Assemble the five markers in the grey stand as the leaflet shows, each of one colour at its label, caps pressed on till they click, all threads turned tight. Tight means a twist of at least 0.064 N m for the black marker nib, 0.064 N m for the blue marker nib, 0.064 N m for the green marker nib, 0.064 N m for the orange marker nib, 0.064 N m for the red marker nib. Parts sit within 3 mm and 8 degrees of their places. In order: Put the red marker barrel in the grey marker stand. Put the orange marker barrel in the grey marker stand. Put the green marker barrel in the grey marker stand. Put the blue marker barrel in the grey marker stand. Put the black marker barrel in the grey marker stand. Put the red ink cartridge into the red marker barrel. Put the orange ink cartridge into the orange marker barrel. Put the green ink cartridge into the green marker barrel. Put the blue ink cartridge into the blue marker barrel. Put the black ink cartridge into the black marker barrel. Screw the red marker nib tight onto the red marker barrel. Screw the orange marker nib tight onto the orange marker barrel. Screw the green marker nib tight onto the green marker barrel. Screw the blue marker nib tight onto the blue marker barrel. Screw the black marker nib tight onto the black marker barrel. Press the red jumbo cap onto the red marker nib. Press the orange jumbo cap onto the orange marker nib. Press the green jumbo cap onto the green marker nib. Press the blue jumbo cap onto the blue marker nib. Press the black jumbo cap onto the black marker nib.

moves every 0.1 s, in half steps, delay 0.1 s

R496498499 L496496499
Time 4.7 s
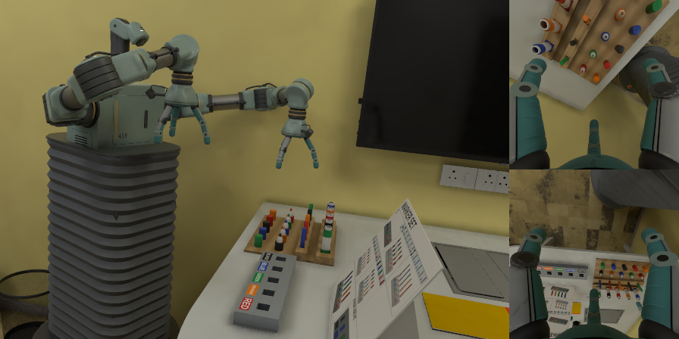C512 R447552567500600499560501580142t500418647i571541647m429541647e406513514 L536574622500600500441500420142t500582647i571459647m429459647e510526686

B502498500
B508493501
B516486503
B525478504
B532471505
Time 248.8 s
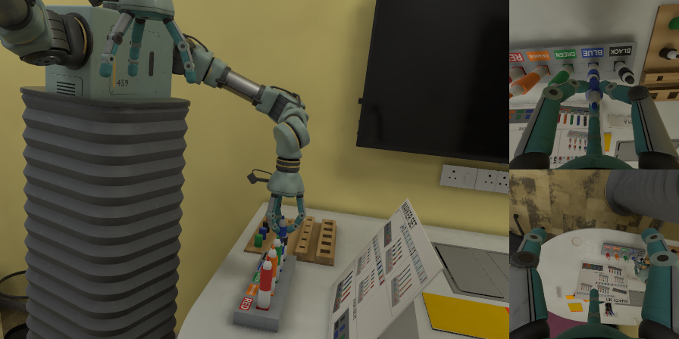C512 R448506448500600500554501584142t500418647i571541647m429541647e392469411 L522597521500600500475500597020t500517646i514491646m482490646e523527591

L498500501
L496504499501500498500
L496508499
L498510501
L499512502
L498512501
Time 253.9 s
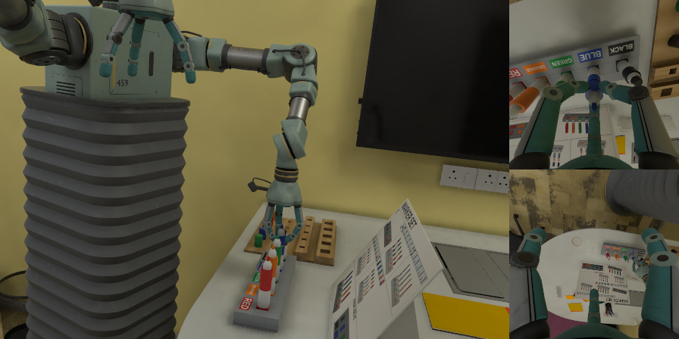C512 R448506448500600500554500584142t500418647i571541647m429541647e392469411 L522603521500600501491499600020t500517646i514491646m482490645e527493569

L499498504500494500500t500498499i497502499m504502499
L498498501500492500500t500501500i501500500m499500500
L498498501500486500500t500502500i502499500m498499500
L498498501500456500500t500503500i502498500m497499500e502520513
L499498504500418500500i502498500e505534526
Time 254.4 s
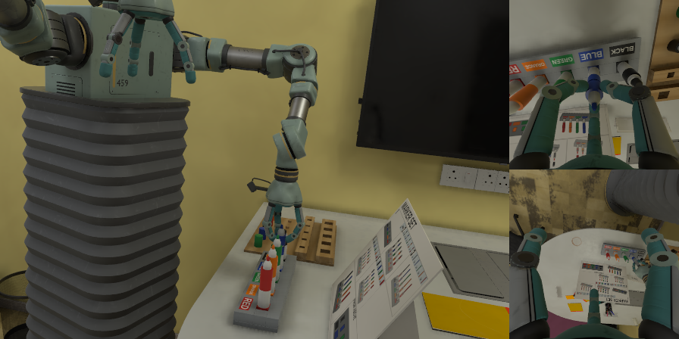C512 R448506448500600500554500584142t500418647i571541647m429541647e392469411 L522603520500600501479499598025t500519646i516490646m480489646e527494570

L501498504498390499500t500502500m498499500
L501496502498378499500t500502500i502499500m499500500
L501496502498374499500t500502500i503499500m501500500
L499498502500370500500t500502500
L501496502500370500500
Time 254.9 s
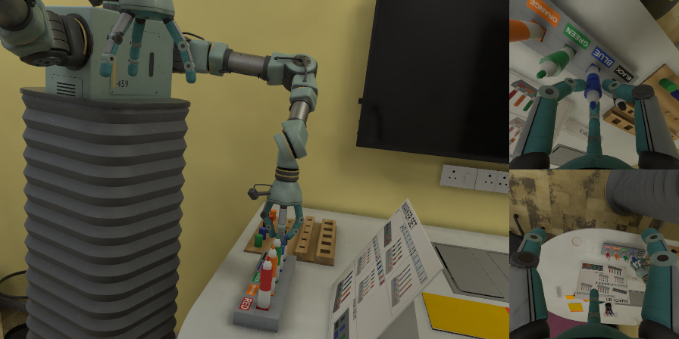C512 R448506448500600500554501584142t500418647i571541647m429541647e392469411 L522603521500600500408500540030t500523646i519488646m479488646e528501576

L500498500500370500500
L501498502500372500500t500501501m500500501
L499498502500372500500t500501501i501500501
L499496502500372500500
L498498501501370498500i501500500
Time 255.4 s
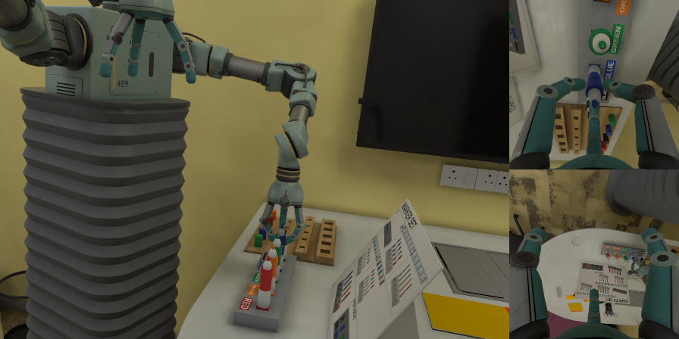C512 R448506448500600500554501584142t500418647i571541647m429541647e392469411 L523603521499600500418500442032t500524647i521488647m479488647e528507580

L498498501501370498500
L497498503500370500500
L499498502498372499500
L499498502498372499500
L498498501500372500500e494524507
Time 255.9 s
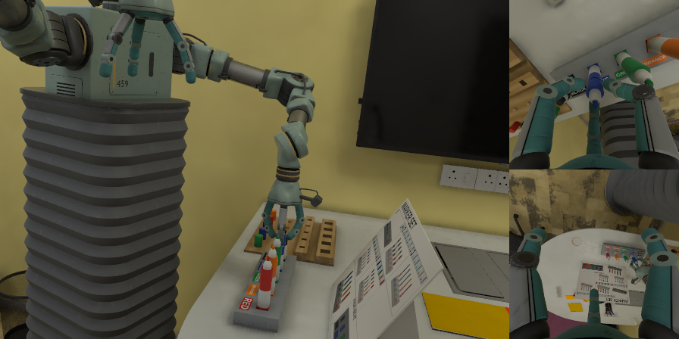C512 R448506448500600500554500584142t500418647i571541647m429541647e392469411 L523603521500600500507500400032t500524647i521488646m479488647e527514585

L498498501500370500500
L499496502500370500500
L499500504500372500500
L499498502500372500500
L498498501500372500500
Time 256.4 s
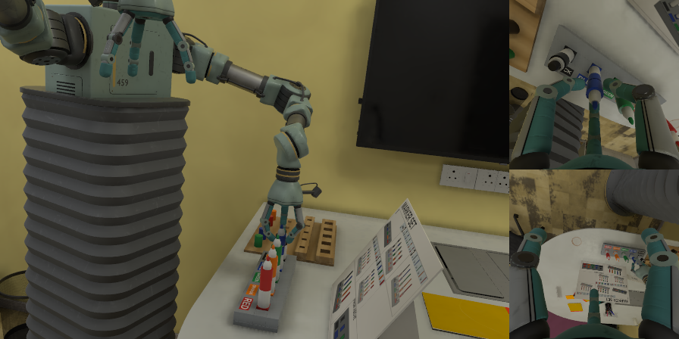C512 R448506448500600500554501584142t500418647i571541647m429541647e392469411 L523603521500600500589500455032t500524647i521488646m479488647e525520587

L498498501500370500500
L498498501500370500500
L498498501500372500500
L499496502500372500500
L499496502500372500500
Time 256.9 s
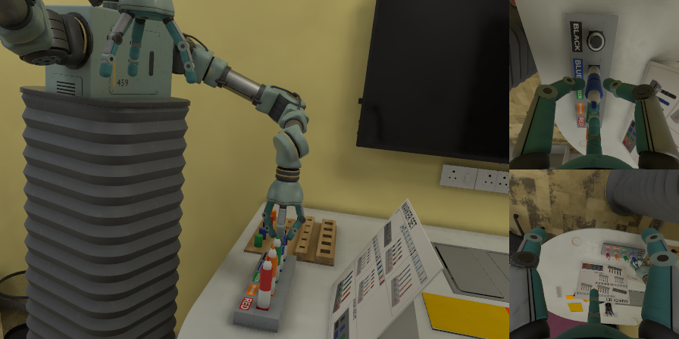C512 R448506448500600500554501584142t500418647i571541647m429541647e392469411 L523603521500600500585500553032t500524647i521488646m479488647e523528590

L499498502500370500500
L498498501500370500500
L498498501500372500500
L498498501500372500500
L498498501500380500500
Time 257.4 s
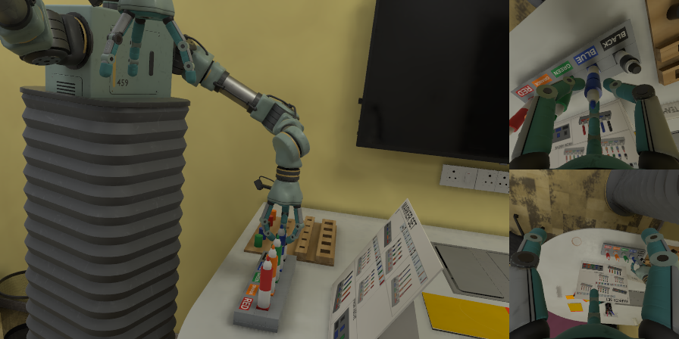C512 R448506448500600500554501584142t500418647i571541647m429541647e392469411 L523603521500600500499500600032t500524647i521488646m479488647e518537591

L499498502500416500500
hold
hold
hold
L498498501500502500500t500495500i497502500m504502500
L498498501500506500500i496502500m505502500
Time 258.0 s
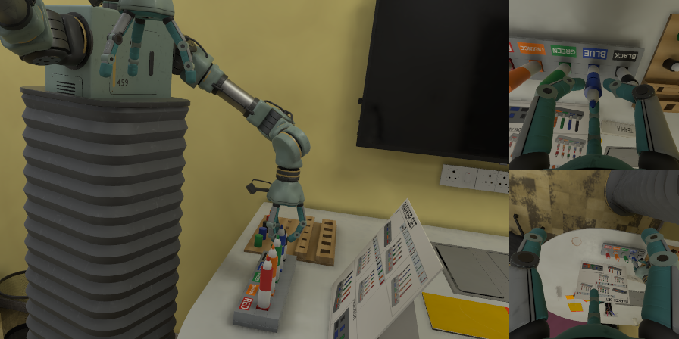C512 R448506448500600500554501584142t500418647i571541647m429541647e392469411 L523603521500600500463500593032t500524647i521488646m479488647e517540591

L498496501500508500500t500495500m505503500
L499496502500514500500t500495500i496502500m505503500
L499498502500544500500t500499500i499500500m501501500
L499498502500580500500t500495498i494503498m506503497
L499498502500610500500t500492495i489506494m512506493
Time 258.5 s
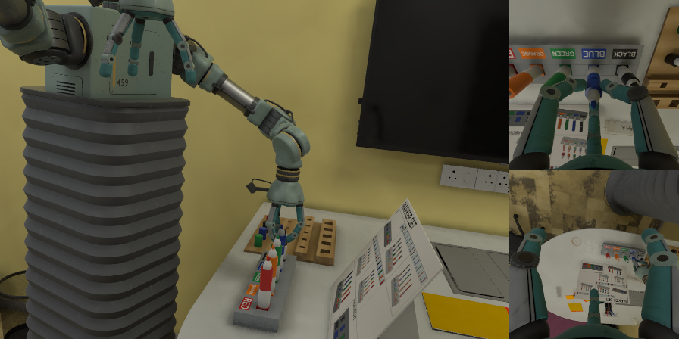C512 R448506448500600500554501584142t500418647i571541647m429541647e392469411 L523603521500600500480500598024t500519647i518489647m483490648e518538591

L499500504500622500500t500489494i486509492m515508491
L499498504498626499500m514508492
L498498501498628499500t500490496i488508494
L498498501500628500500m514507493
L498498501500628500500e519456485
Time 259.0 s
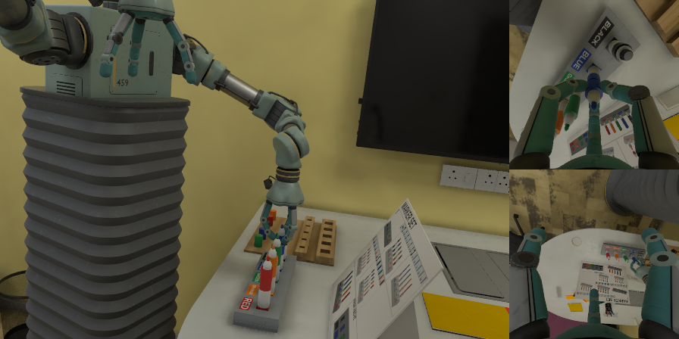C512 R448506448500600500554501584142t500418647i571541647m429541647e392469411 L523603521500600500570500571021t500518646i517491646m484491646e522530590

L499498502500628500500
L499498502500628500500
L499498502500628500500
L498498501500628500500
L499498504500628500500
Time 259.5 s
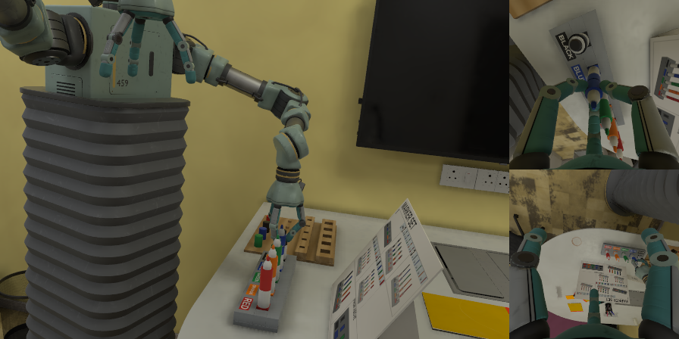C512 R448506448500600500554501584142t500418647i571541647m429541647e392469411 L523603521500600500597500478021t500518646i517491646m484491646e525521587

L497498503500628500500
L499498504500628500500
L498498501500628500500
L499498502500628500500
L498498501500628500500
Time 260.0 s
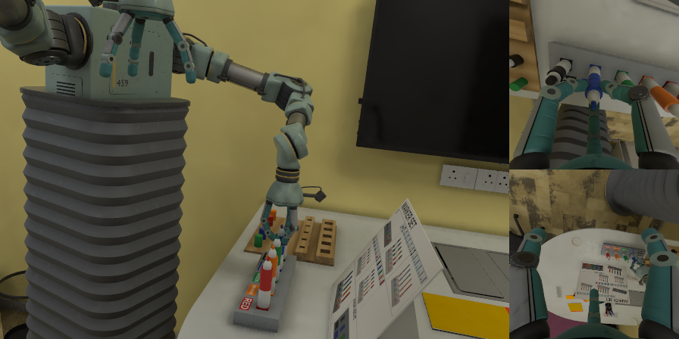C512 R448506448500600500554501584142t500418647i571541647m429541647e392469411 L523604521500600500532500405021t500518646i517491646m484491646e527514584

L499498502500628500500
L499498502500628500500
L499498502500628500500
L499498502500628500500
L498498501500628500500
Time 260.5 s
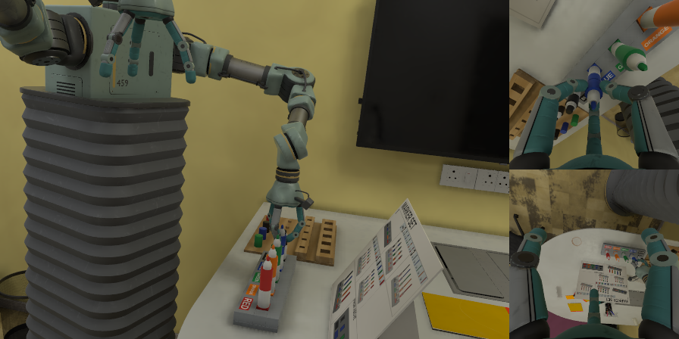C512 R448506448500600500554501584142t500418647i571541647m429541647e392469411 L523604521500600500436500423021t500518646i517491646m484491646e528507580

L499498504500628500500
L499498504500628500500
L499498502500628500500
L498498501500628500500
L499498502500628500500e499492489
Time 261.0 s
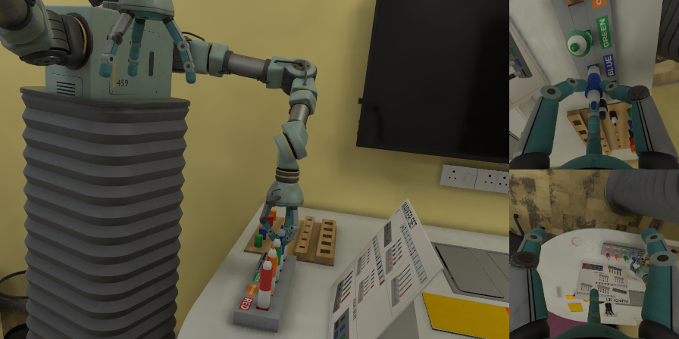C512 R448506448500600500554501584142t500418647i571541647m429541647e392469411 L523604521500600500401500514021t500518646i517491646m484491646e528501576

L499498502500628500500
L499498502500628500500
L498498501500628500500
L498498501500620500500
L498496501500582500500
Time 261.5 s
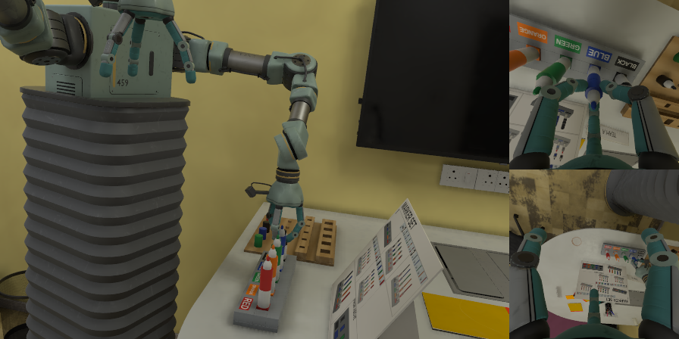C512 R448506448500600500554501584142t500418647i571541647m429541647e392469411 L523604521500600500460500592021t500518646i517491646m484491646e528498573

L499496504500540500500
hold
L499498504
hold
Lt500492496i490505495m510506495
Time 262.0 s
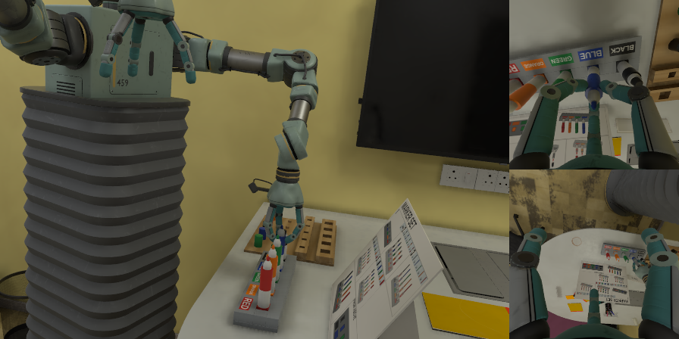C512 R448506448500600500554501584142t500418647i571541647m429541647e392469411 L523604521500600500486500599021t500518646i517491646m484491646e528497573

L498496501501496498500t500497499i497502499m503502499
L498496501500494500500t500501500i501500500m499500500
L498498501500492500500t500502500i502499500m498499500
L499498502500486500500t500503500i503499500m497498500
L499498502500456500500t500503500i503498500
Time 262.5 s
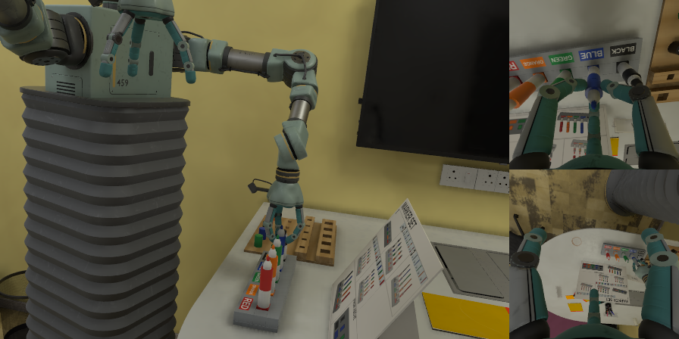C512 R448506448500600500554500584142t500418647i571541647m429541647e392469411 L523604521500600500480500598026t500520646i519490646m482490647e528497573

L499496502500424500500
L497498503498396499500t500503500i501499500m498499500
L497498503498384499500
L497498503500378500500
L499496502500376500500
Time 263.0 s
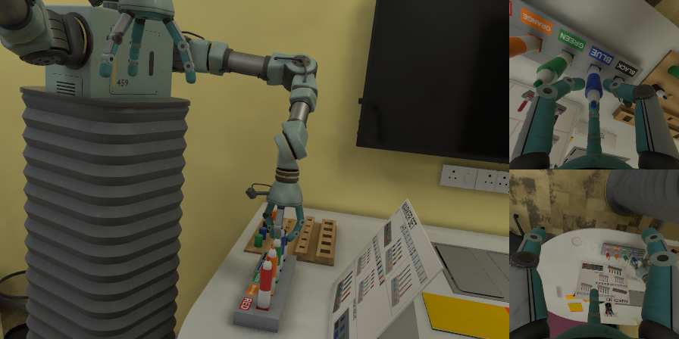C512 R448506448500600500554500584142t500418647i571541647m429541647e392469411 L523604521500600500418500557032t500524647i521488646m479488647e528501576

L499498502500376500500
L499496502500376500500
L499498502500378500500
L498496501500378500500
L497498503500378500500
